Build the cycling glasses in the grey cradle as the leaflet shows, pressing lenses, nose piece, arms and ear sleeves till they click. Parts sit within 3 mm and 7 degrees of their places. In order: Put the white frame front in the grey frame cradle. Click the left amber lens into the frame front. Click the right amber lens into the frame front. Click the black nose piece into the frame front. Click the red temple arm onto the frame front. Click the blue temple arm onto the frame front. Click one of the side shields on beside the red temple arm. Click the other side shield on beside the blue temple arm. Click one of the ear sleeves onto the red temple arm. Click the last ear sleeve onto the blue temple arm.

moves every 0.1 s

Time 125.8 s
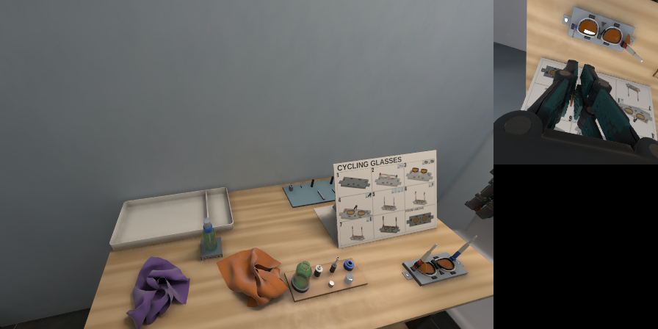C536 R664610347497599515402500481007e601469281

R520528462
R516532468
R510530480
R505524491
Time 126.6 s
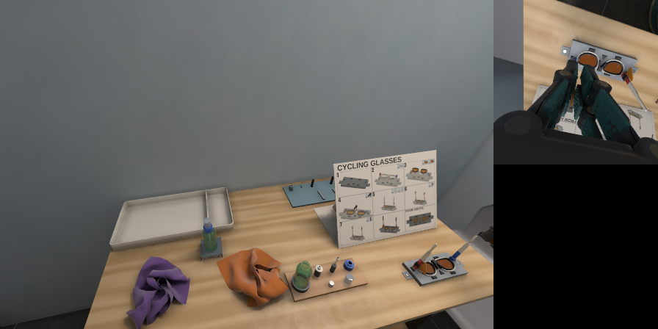C536 R670625335497599515402500481007e615474278

hold
hold
R499501503
R498502505
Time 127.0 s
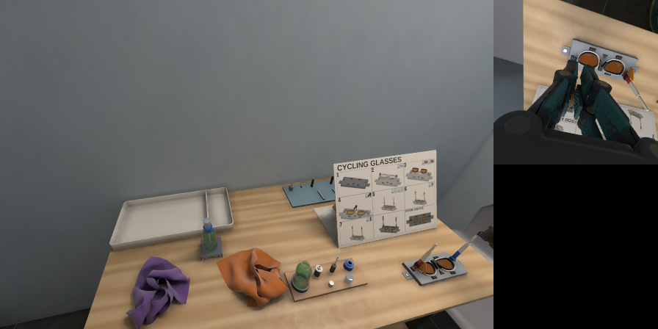C536 R670626336497599514402500481007e615474279

R498503505
R499503504e504503500
R499503502
R499504500
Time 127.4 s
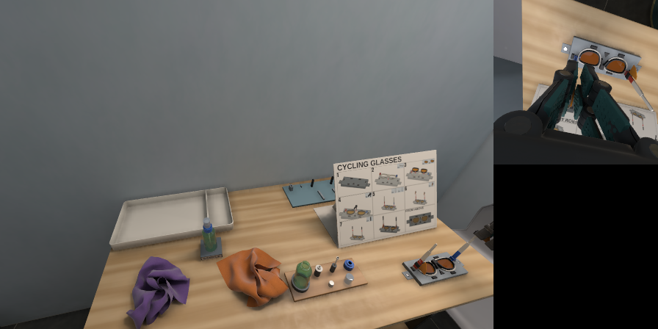C536 R670627338497599515402500481007e616475279

R500506500
R500507500
R500509500
R500512500
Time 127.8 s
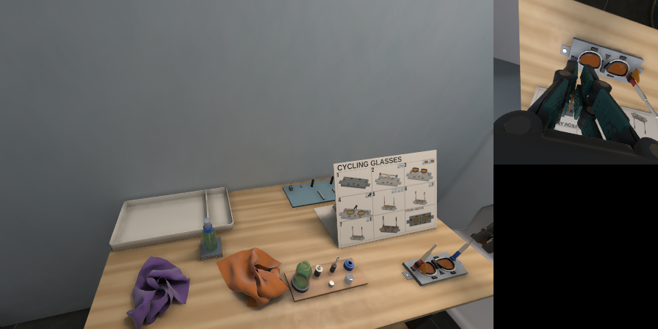C536 R670631338497599514402500481007e618477281

R499516500
R499520500
R499523500
R500524500
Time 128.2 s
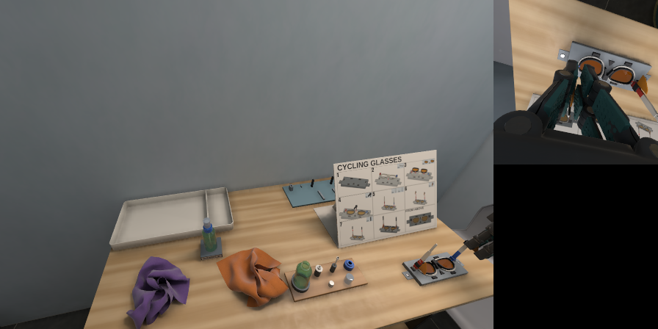C536 R670641338497599514402500481007e622482284

R500524499
R499524500
R499523500
R499521500
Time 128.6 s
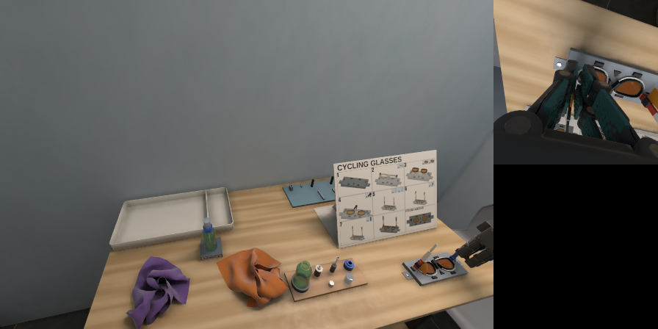C536 R670651337497599514402500481007e628488288

R499517499
R499513499
R499508500
R499504500
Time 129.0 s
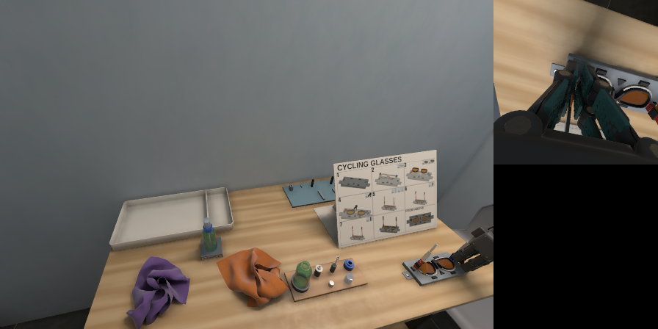C536 R670657337497599514402500481007e631493290

hold
hold
R499500500500500500512
hold
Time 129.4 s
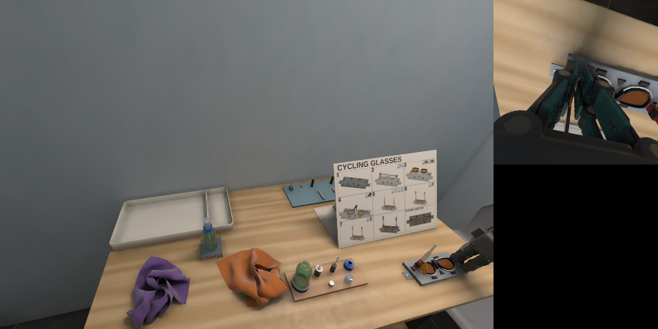C536 R670657337497599515402500481015e632493289

hold
hold
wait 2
R500488500
R500476500e490485490
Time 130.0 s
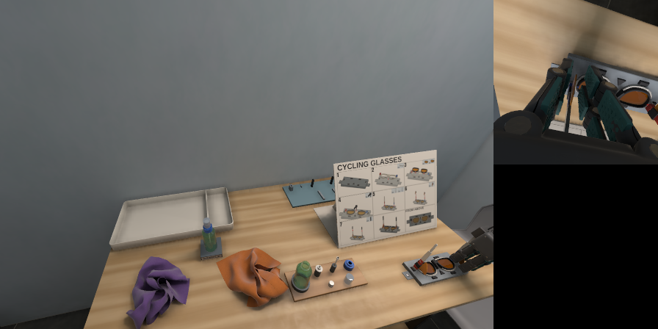C536 R670655337497599515402500481020e631491289

R499469500
R499466499
R500466500
R499467500
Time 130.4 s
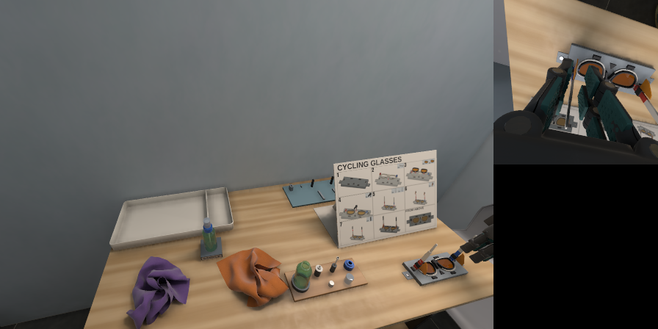C536 R670641337498599515402500481020e624483284

R499466500
R499464500
R498460501500499500500e479481487
R498455502499498500500e477480485
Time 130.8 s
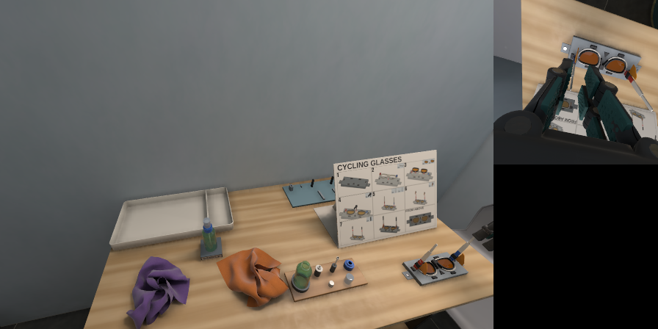C536 R669625337497599515402500480020e614474278

R495450505499495500500
R490448510499491500500
R485450515499487500500
R481453520498483500500
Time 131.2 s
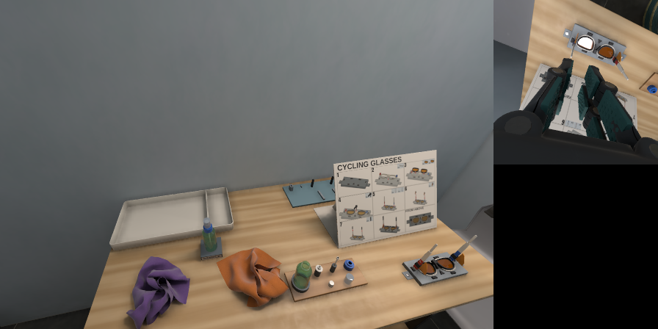C536 R666603342496599514405501468020e603466272

R477457525498478499500e484491492
R474463529498474499500e490494493
R470469532498471499500e494497498
R467474535497468499500e497500503
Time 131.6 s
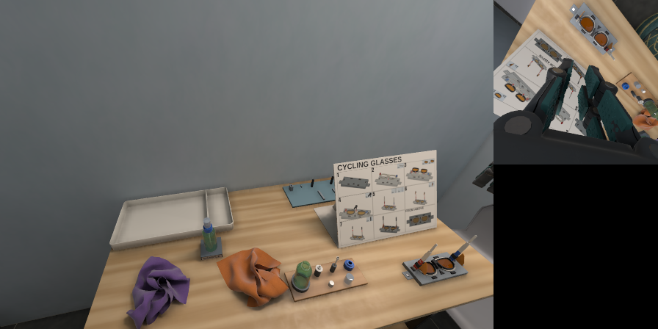C536 R654586354494599509424501435020e597462269

R465480538498467498500e500502507
R464486539499466498500e502505510
R463490539499465498500e503507514
R463492540499464498500e504508517
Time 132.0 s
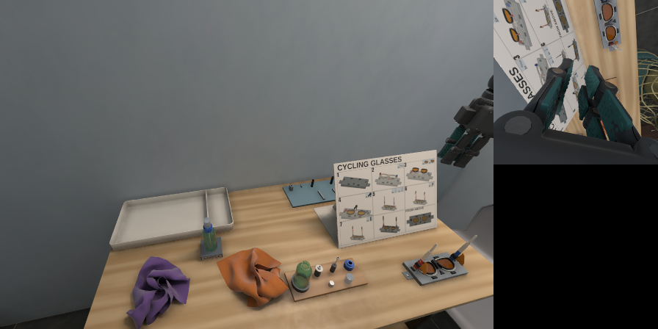C536 R639579371495600502467500406020e596464274

R463495541499464498500e504509519
R463499541500464498500e504511521
R463501540501465498500e504512521
R463503540501465498500e503513523
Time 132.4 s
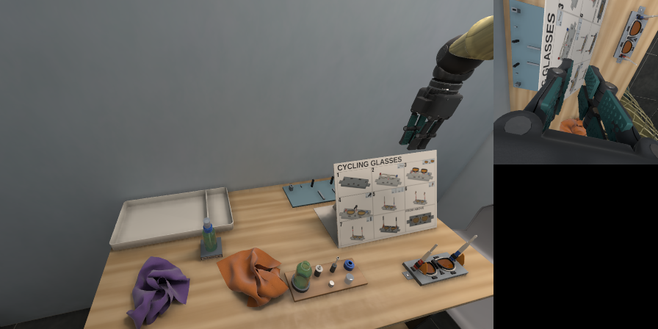C536 R622578388498600499522499402020e597469283

R463506540502464498500e503514525
R463509540502464498500e503516526
R464512539502465498500e503518527
R464516539503466498500e503520528
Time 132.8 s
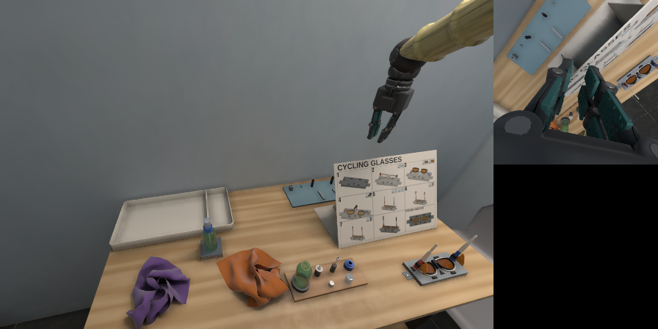C536 R606582406502600501569499428020e598476295

R465521538503467499500
R467525536503468499500
R469530534503470499500
R471535531503473500500
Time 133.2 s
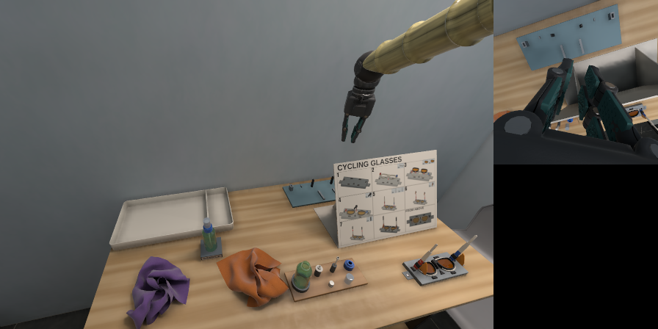C536 R592592422503600505595499469020e598486309

R473540528503476500500
R477544525503478500500
R480548521503481501500e506532526
R484550517502485501500e506532525
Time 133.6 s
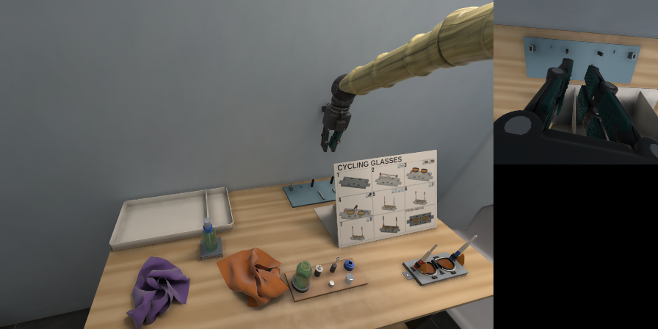C536 R581611433500600509600500503020e598499322

R489552513502489500500e502531524
R491553510502491500500
R493554507501494501500
R495552504501496501500
